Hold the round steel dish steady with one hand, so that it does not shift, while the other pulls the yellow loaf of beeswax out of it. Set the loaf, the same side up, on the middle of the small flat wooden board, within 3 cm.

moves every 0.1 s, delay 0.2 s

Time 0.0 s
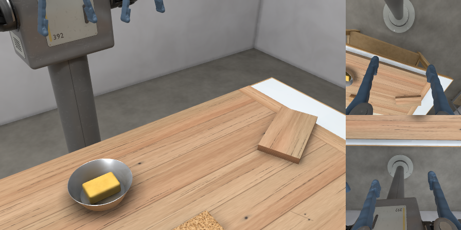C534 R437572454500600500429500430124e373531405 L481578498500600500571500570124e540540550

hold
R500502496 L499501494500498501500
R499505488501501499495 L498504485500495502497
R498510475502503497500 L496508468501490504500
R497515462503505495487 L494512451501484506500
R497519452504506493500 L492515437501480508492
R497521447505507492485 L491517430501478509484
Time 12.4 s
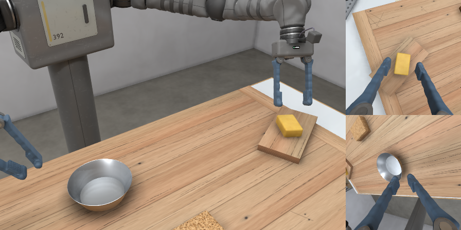C534 R434613368545587518419549468022e334572398 L586617437504586450400500493065e545582541

hold
hold
hold
hold
hold
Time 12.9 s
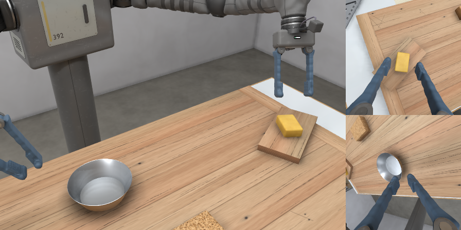C534 R434613368545587518419548468022e334572398 L586613438504587450400500493065e545580542

hold
hold
hold
hold
hold
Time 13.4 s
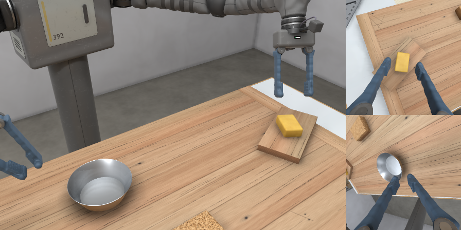C534 R434613368545587518419548468022e334572398 L586613438504587450400500493065e545580542

hold
hold
hold
hold
hold
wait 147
done
